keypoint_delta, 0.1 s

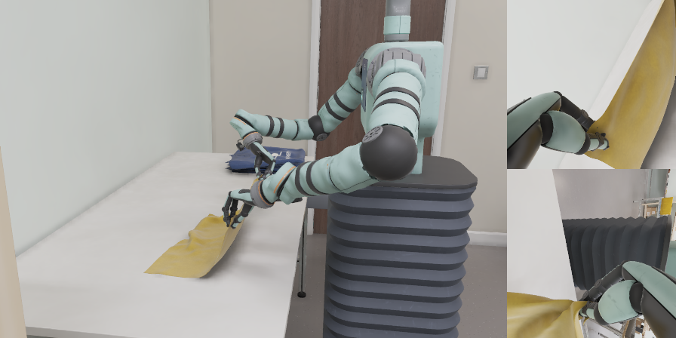R 23 405 1424, -22 77 -60, 98 19 -11, 0, tips 12 36 104, 18 39 104, 3 38 105. L -53 410 1066, -38 91 15, 71 39 -59, 0, tips 15 -31 106, 18 -42 106, 3 -38 104. Base. Camera 1359, 0 25 97, 100 0 0

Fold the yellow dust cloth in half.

R484476513492492495491494495t508539473i495475483m502486491 L484473511495498498495498498t504455471i495529481m502512492 B500500500
